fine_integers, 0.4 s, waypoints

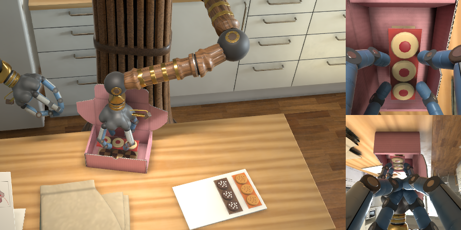R 558 -202 1057, 3 77 -64, -69 49 54, 4, tips 0 -13 178, 12 -2 179, 2 10 178, -11 -1 178. L 589 21 947, 1 0 -100, 74 68 0, 69, tips 0 46 177, 41 -2 176, 3 -42 176, -43 4 176. Base. Camera 1837 226 2365, -70 0 -71, -5 100 5
55778,-20198,105664,-9317,24015,11003,390,0,-1332,17787,1239,-216,17876,159,1019,17815,-1117,-114,17833,58922,2135,94673,12628,28711,47,6852,0,4565,17672,4144,-211,17596,300,-4247,17561,-4343,369,17645,0,0,0

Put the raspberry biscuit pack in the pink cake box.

55730,-20206,105711,-9321,24017,10997,0,0,-1137,17669,764,-226,17617,191,783,17650,-720,-134,17620,58877,2080,92712,12625,28712,52,5372,0,4286,17549,3590,18,17352,6,-3555,17349,-3522,-21,17334,11,-16,-8
